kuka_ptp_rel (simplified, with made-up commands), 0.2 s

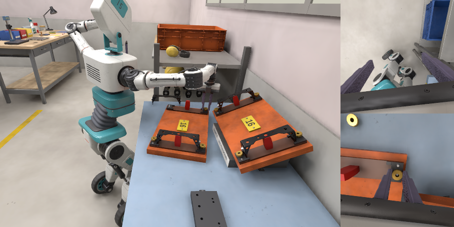R joints 114 65 -116 92 -80 86 -9, 468 -406 915, 0 0 -100, 56 -83 0, 27. L joints 11 119 24 122 134 -101 100, 270 330 1110, 0 0 -100, 87 -50 0, 128. Torso joints 315. Base. Camera -512 -1105 1497, 61 64 -47, 74 -67 4

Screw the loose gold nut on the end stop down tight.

R: PTP_REL {A1 1.52, A2 -0.36, A3 -2.20, A4 -0.04, A5 0.71, A6 -0.84, A7 22.84}
R: GRIP(0.4)
L: PTP_REL {A1 -0.09, A2 0.05, A3 0.02, A4 0.02, A5 -0.01, A6 0.08, A7 0.01}
